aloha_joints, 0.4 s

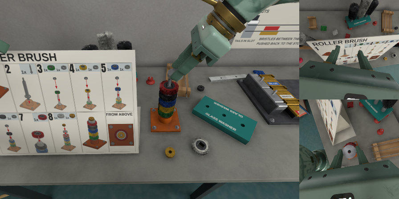R joints 147 38 -117 107 -63 62 -43, 513 -68 222, 9 53 -85, 99 -17 0, 40. L joints 150 74 -94 120 -111 108 -3, 481 317 303, 51 -16 -85, -29 -96 0, 55. Torso joints 184. Base. Head 0 46. Camera 220 1 417, 70 0 -72, 0 -100 0
[2.623, 1.294, -1.643, 2.086, -1.939, 1.889, -0.050, 0.50, 2.565, 0.662, -2.037, 1.869, -1.093, 1.074, -0.749, 0.37, 0.184, 0.000, 0.000, 0.000, 0.002, 0.800]

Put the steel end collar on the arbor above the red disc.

[2.623, 1.294, -1.643, 2.086, -1.939, 1.888, -0.051, 0.50, 2.539, 0.632, -2.032, 1.865, -1.102, 1.029, -0.714, 0.32, 0.184, 0.000, 0.000, 0.000, 0.000, 0.799]
